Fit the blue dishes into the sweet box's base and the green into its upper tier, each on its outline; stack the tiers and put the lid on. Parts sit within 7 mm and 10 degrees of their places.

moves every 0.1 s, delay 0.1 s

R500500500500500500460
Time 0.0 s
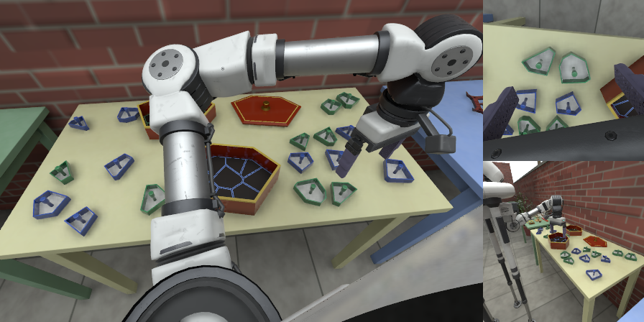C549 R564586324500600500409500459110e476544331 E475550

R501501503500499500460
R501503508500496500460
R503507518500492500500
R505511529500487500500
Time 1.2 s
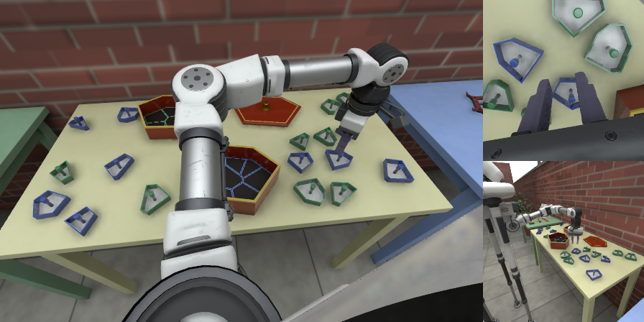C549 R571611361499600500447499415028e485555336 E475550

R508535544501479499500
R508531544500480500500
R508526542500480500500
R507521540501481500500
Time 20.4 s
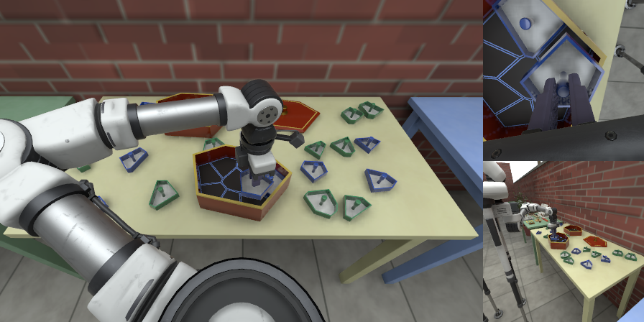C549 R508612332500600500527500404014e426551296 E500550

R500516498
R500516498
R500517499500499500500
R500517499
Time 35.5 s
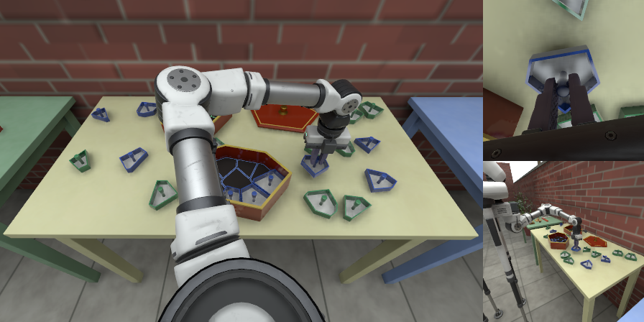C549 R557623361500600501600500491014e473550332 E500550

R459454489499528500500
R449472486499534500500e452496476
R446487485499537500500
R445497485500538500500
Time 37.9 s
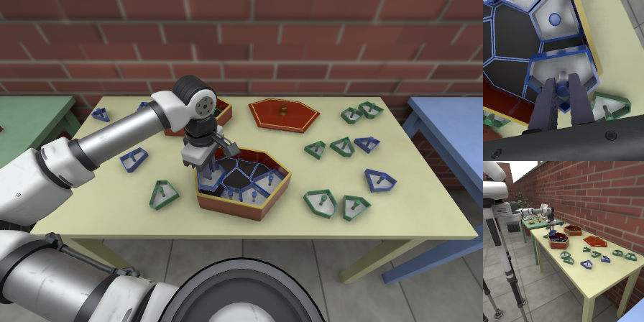C549 R478616339500600500460500409014e414566277 E500550

R498517500
R499518500
R499518500
R499517499e500513500
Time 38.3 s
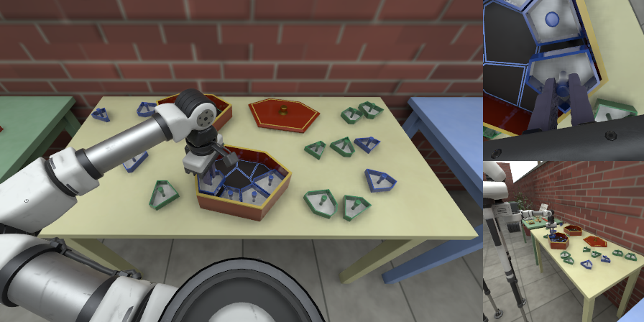C549 R478623339500600500460500409014e414570276 E500550

R500515499e499513499
R501515498e499511499
R500513498e499506498
R500510499e499503499
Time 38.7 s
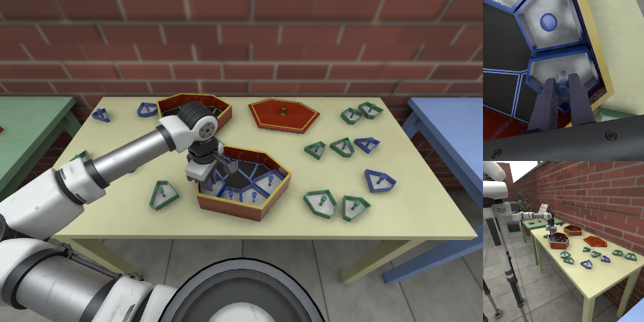C549 R478629338500600500460500409014e413574276 E500550

R500505500
R500502500
hold
hold
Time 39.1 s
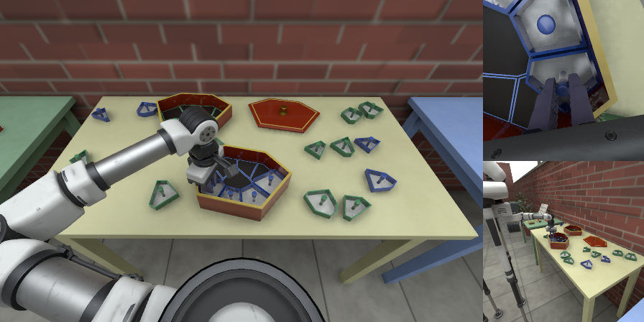C549 R477630338500600500460500409014e413574276 E500550

hold
R500501500500500500514
hold
R500500500
R500498500
R500488500
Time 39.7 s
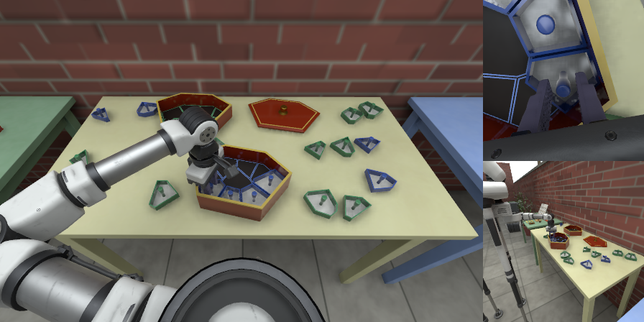C549 R477630338500600500460500409028e413574276 E500550

R499477500
R495471503
R488472506
R475482512
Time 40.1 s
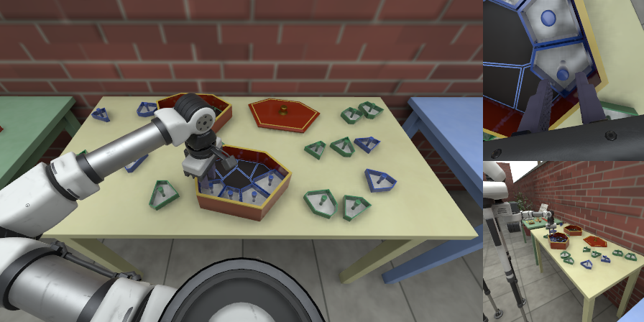C549 R475620339500600500460500409028e413569275 E500550

R464493518
R456500522
R453501524
R452500524
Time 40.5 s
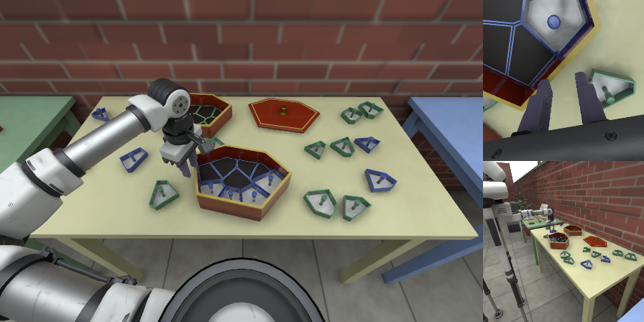C549 R459619348500600500460500409028e412569271 E500550

R453500524
R452501524
R452501524
R452500524
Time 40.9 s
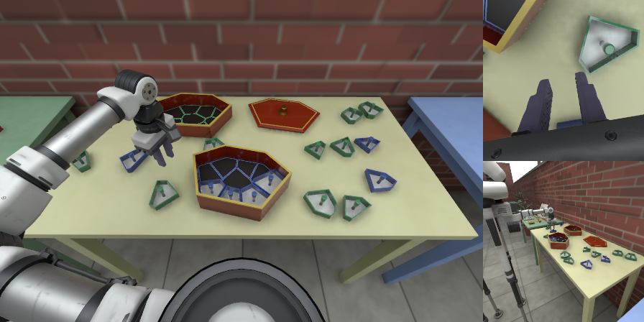C549 R440619357500600500460500408028e412569272 E500550

R453500524501499500500
R452500524
R453502524
R455509523500500501500
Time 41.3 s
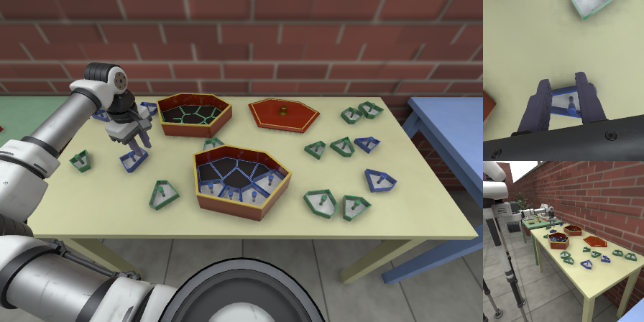C549 R423619366501600500460500408028e413569276 E500550

R459518521
R469523516
R480522511
R491515505
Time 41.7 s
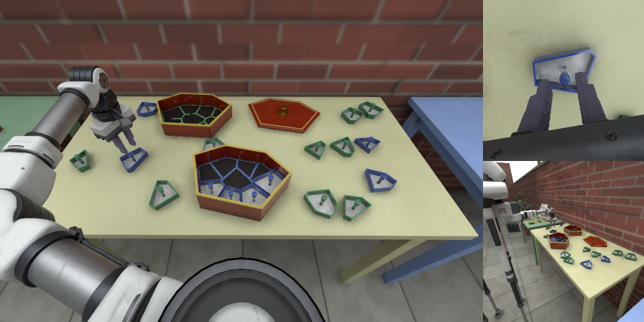C549 R408625373501600500460500408028e416571283 E500550

R497506502
hold
hold
R500502500
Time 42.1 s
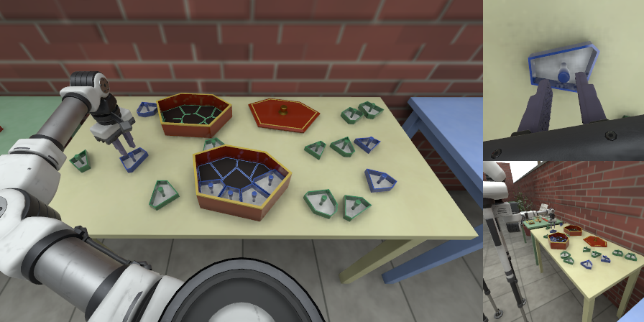C549 R407628374500600500460500408028e417573284 E500550

R500505500
R500512500
R500518500e500512499
R500518500e501513500
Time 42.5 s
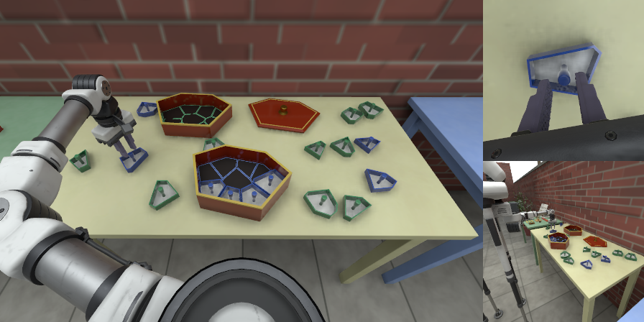C549 R407632374500600500460500408028e416575284 E500550

R500513500500500500472
R500506500
hold
hold
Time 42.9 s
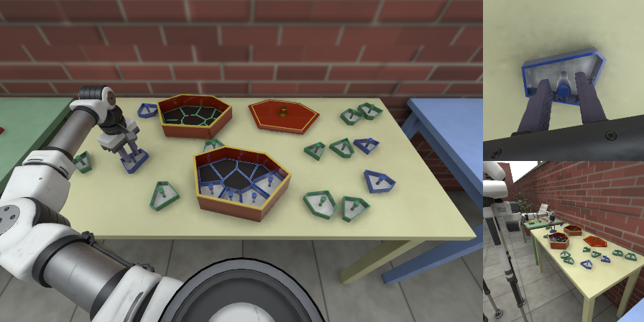C549 R407637374500600500460500408028e417579284 E500550

hold
hold
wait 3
R501497500500499500500
R503492499500498500500
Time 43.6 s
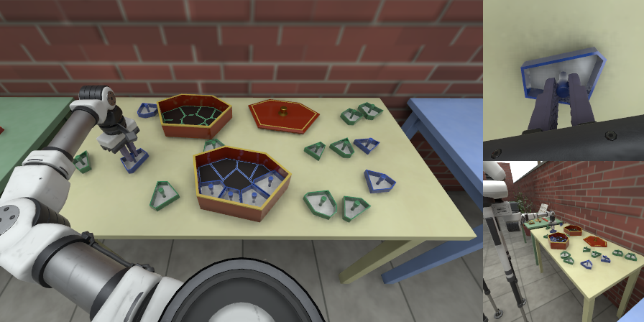C549 R407637374500600500460500408014e417579284 E500550

R512484497500495500500
R522476494500491500500
R532468492500486500500
R539463490500483500500
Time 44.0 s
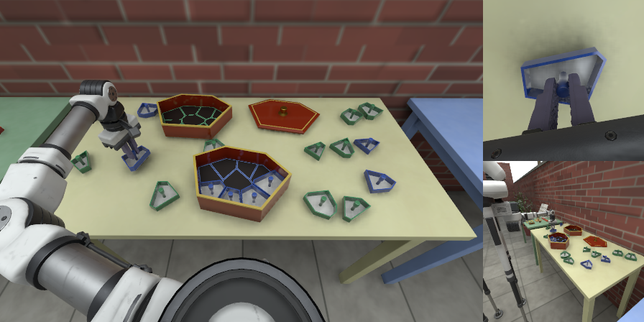C549 R413630372500600500469500405014e415575282 E500550

R542462489500481500500
R543465488500481499500
R543472488499481499500
R544479489499481499500
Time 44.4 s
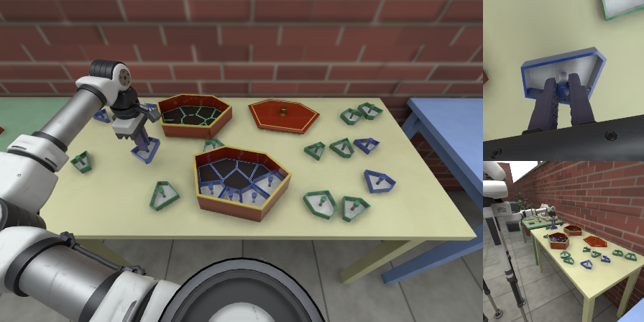C549 R429616368500600501495501400014e415568279 E500550

R544487489499481500500
R544494489500481500500
R543499489500481500500
R543500489500481499500e502501506
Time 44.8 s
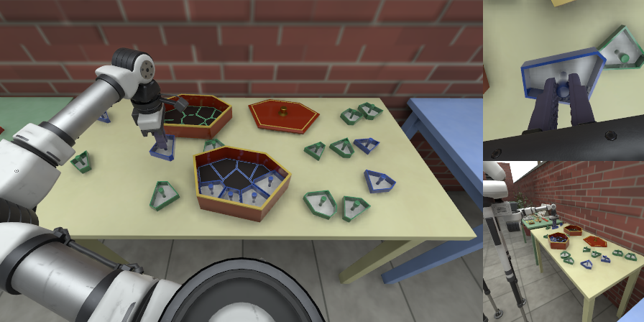C549 R445611364499600500518500402014e415566280 E500550

R543500488500481499500
R543500488500481500500
R541502489500482500500
R538504491499483500500
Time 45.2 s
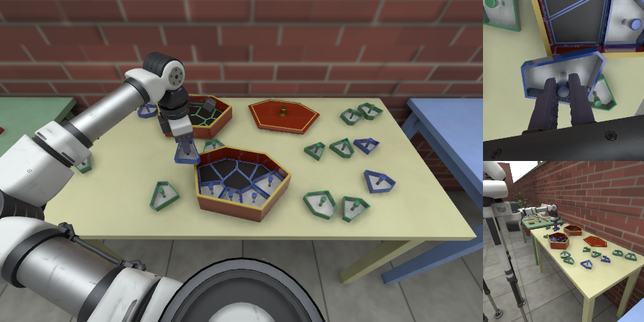C549 R462612359500600500543501410014e416565283 E500550

R528506493499487499500
R518505495500492499500
R508504497
R503501499500499500500
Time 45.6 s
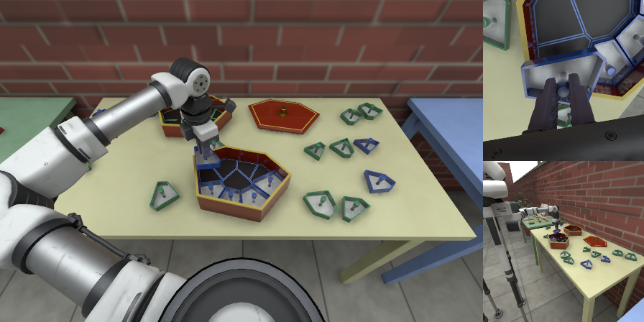C549 R474614356500600500559500419014e418565286 E500550

hold
hold
hold
R499505500
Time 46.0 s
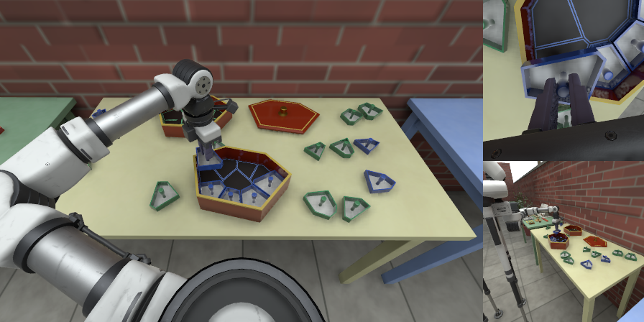C549 R475614356500600500559500420014e418565287 E500550

R499511500
R499516500
R499517501
R499518501
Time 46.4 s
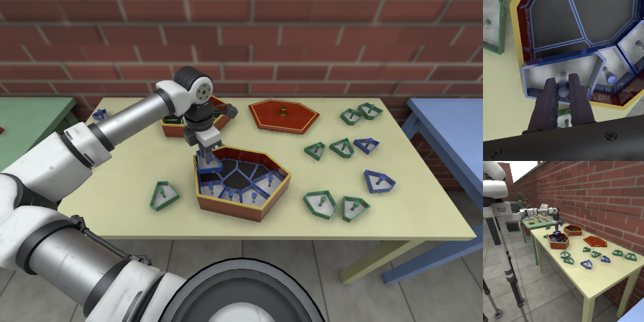C549 R474620356500600500559500420014e418567287 E500550

R499517501e499513499
R499517501
R500516500
R499514500
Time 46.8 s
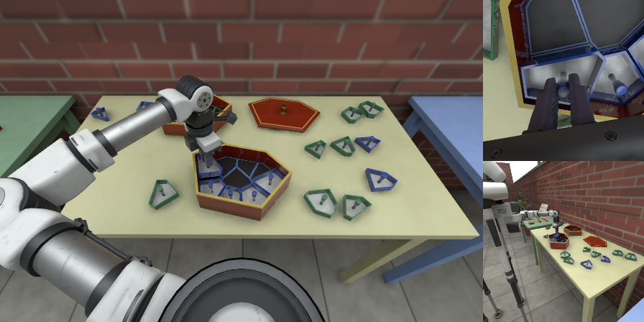C549 R474624356500600500559500420014e418570287 E500550

R497514499
R497512499
R498509499
hold
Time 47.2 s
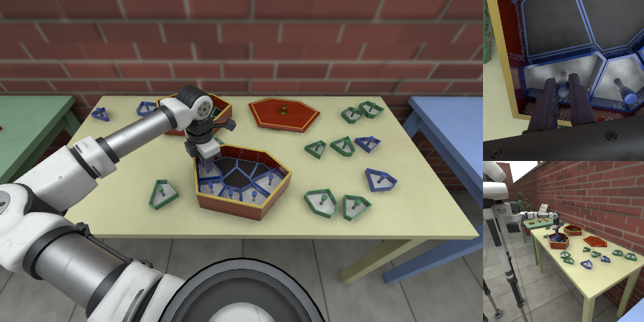C549 R473629356500600500559500419014e417572286 E500550

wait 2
R500500500500500500514
R500501500
hold
R500498500
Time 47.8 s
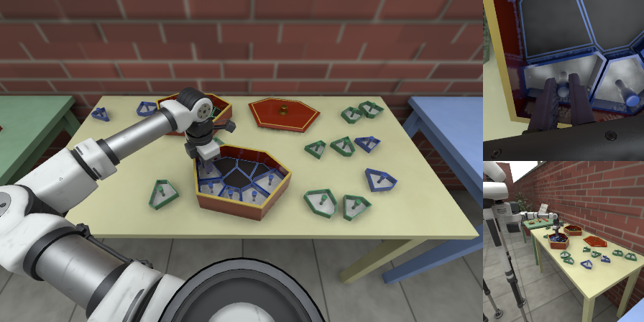C549 R473630356500600500559500419025e417572286 E500550

R500487500
R501477500
R507471500
R516472500
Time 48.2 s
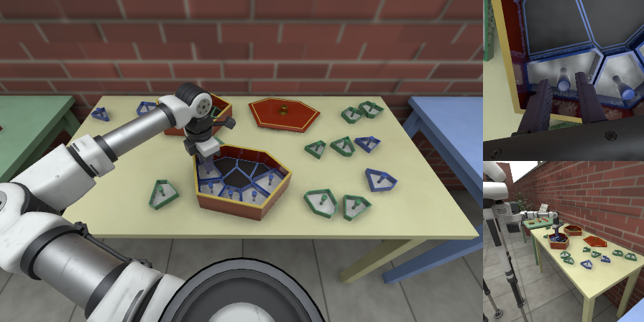C549 R473625356500600500559500420028e417570286 E500550

R531481499500499500500
R544493498500498500500
R554500498
R558501498500498500500
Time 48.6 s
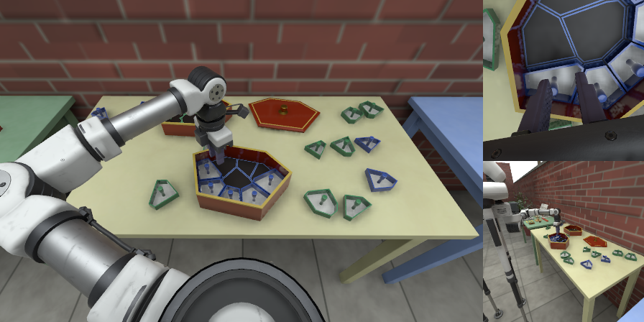C549 R487618355500600500561500421028e423565296 E500550

R559500498e528497540
R560500497500498500500e529499539
R560500497
R560501497500498500500
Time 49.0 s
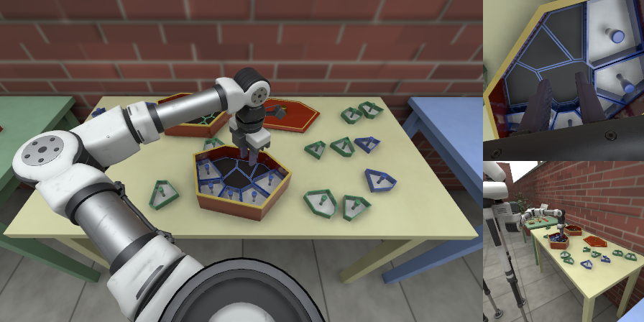C549 R508618355499600500562500422028e432564308 E500550

R559500498
R559500498500498499500
R559500498500498499500
R559500498500498500500
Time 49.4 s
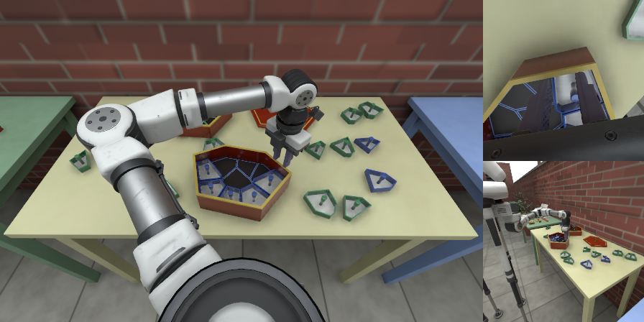C549 R535619353500600500565500424028e453562326 E500550

R559500498500498500500
R560500498
R559500498500498499500e554503520
R559500498
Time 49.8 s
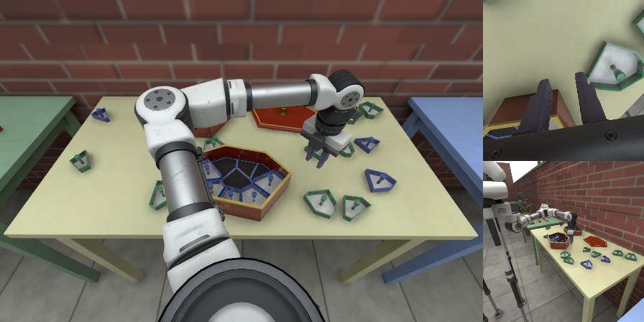C549 R559619353500600500566500425028e474562335 E500550

R559500498501498500500
R560500497
R560500497500498500500
R559502498
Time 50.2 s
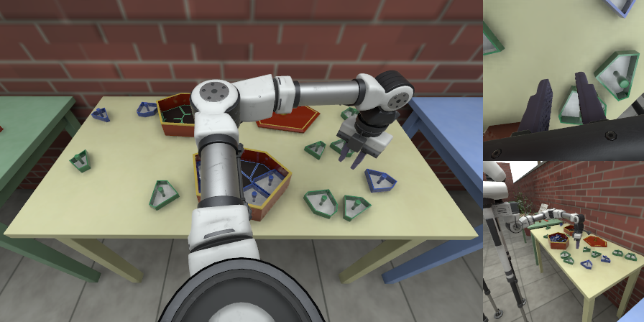C549 R583619351499600500568501427028e498562339 E500550

R556509498500498499500
R551518498
R538523499
R524523500501499500500
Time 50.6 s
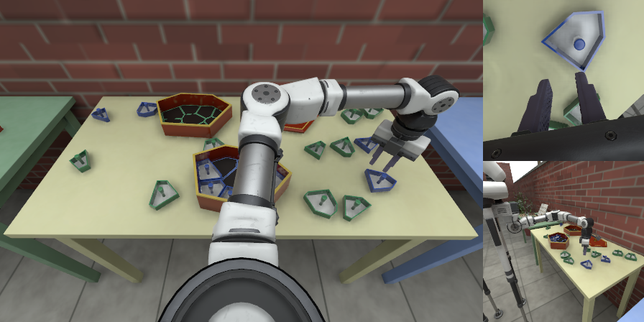C549 R605623350500600499570500428028e518565337 E500550

R511515501
hold
hold
hold
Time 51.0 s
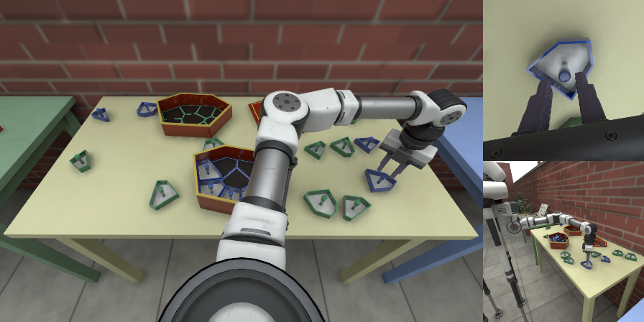C549 R609628350499600500570500429028e521567337 E500550

hold
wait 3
R500501500
R500504500
R501512500
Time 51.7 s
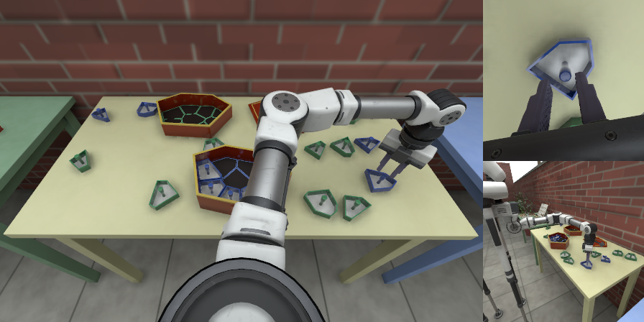C549 R609628351500600500570500429028e521567337 E500550

R501518500
R501518499
R500513499500500500472
R500507499
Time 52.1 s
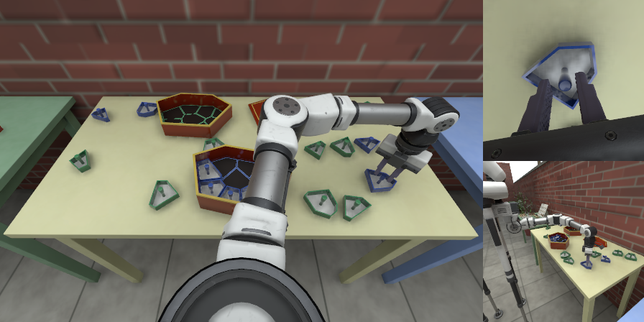C549 R610634350500600500570500429028e521570337 E500550

R500503500
hold
hold
hold
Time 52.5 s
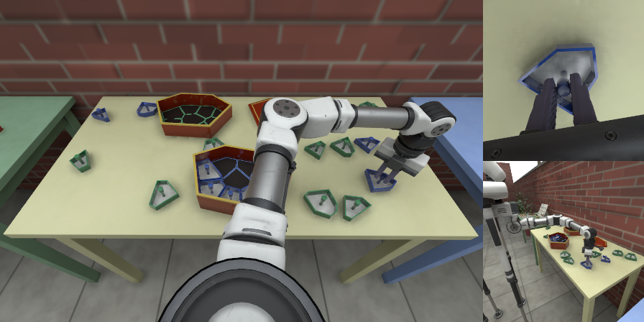C549 R610636350500600500570500429014e521571337 E500550

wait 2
R500494500
R500487500
R499474501
R495464501
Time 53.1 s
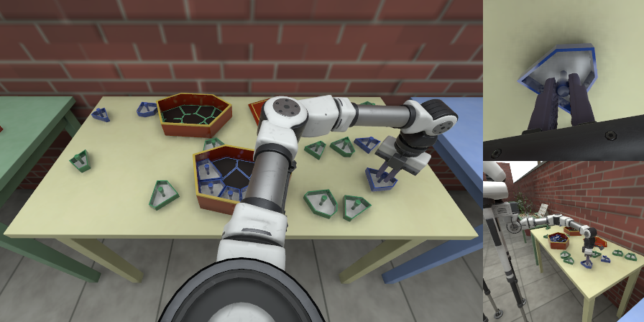C549 R610633350500600500570500429014e521568337 E500550

R484456502500497500500
R471454503500495500500
R458461505500493500500e458483503
R449472505499492500500
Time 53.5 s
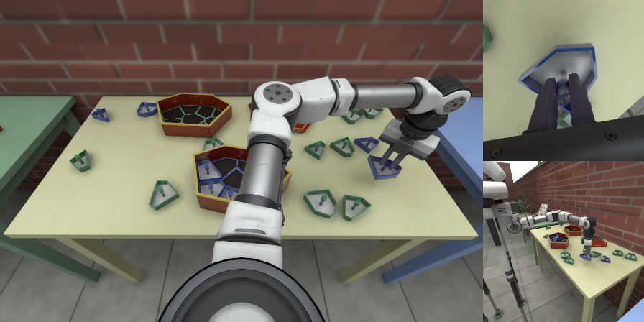C549 R602615351500600501573500432014e510559338 E500550

R444485506499490500500
R443493506499490500500
R443499506500490501500
R444500506500490501500
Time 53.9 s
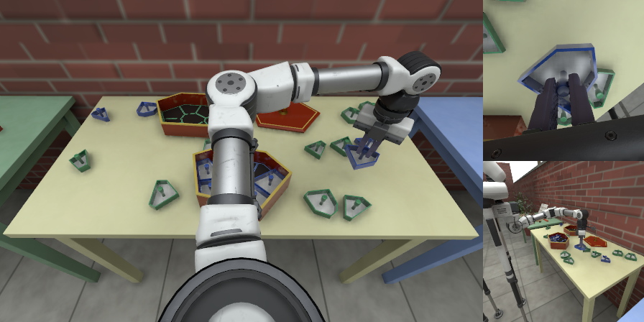C549 R579609354500600500582500442014e488557337 E500550

R444500506500490500500
R444500506499490500500
R443500506499491500500
R444500506500491501500
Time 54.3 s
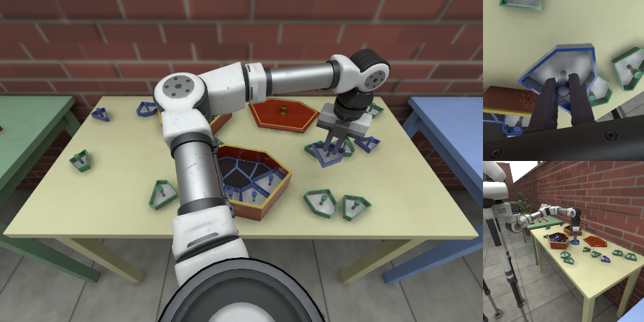C549 R557609356500600500589500454014e467556332 E500550

R444500506500490500500
R444499506500490500500e456504476
R443500506500490500500
R444500506500491501500
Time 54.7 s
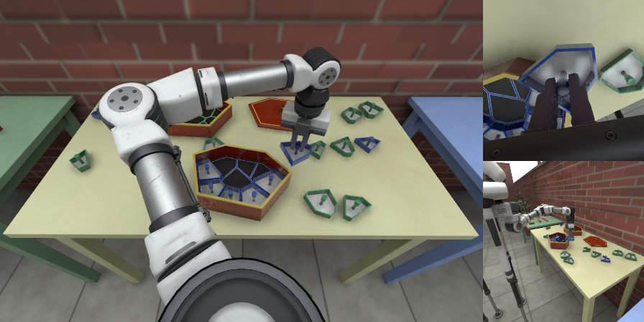C549 R534609359501600500594500467014e449558322 E500550

R444500506500491501500
R444499506499491500500
R443500507500490500500
R444500507500490500500
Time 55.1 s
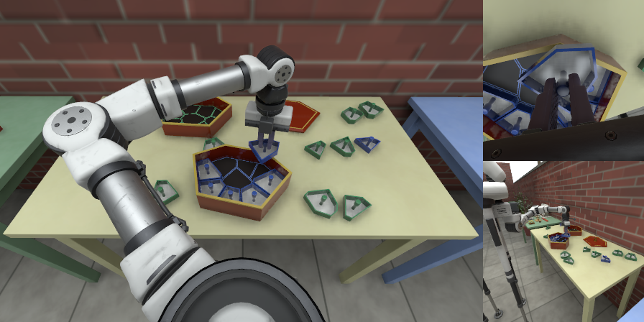C549 R511609361500600500598499479014e435558310 E500550

R447502506500491501500
R451504505500492501500
R463506504500494500500e485507481
R476506502500496500500e490508488
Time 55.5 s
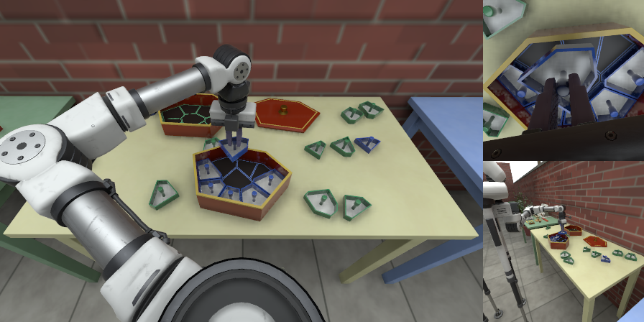C549 R490611363500600500600500491014e426560300 E500550

R489504501500498500500
hold
hold
hold
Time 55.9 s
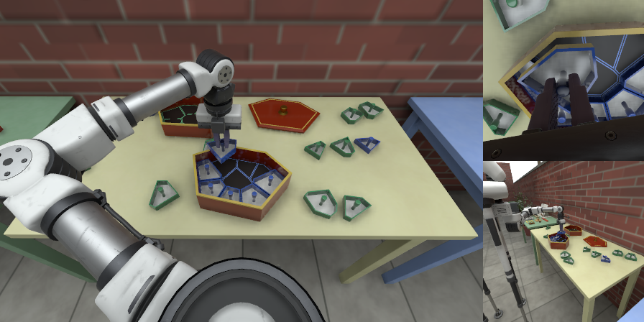C549 R486613364500600500600500494014e425562298 E500550

hold
hold
R501500500
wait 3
R501505499
R501511499
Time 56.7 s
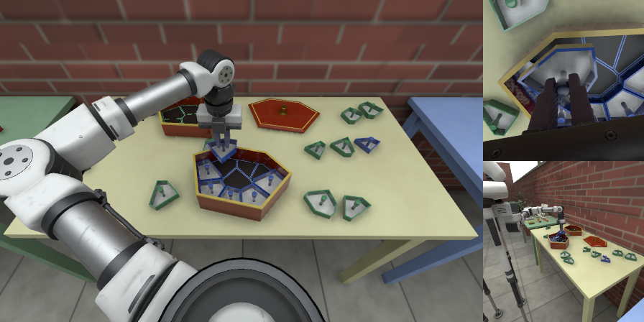C549 R486613364500600500600500494014e425562299 E500550

R501515500
R500516501
R501517501
R501518501
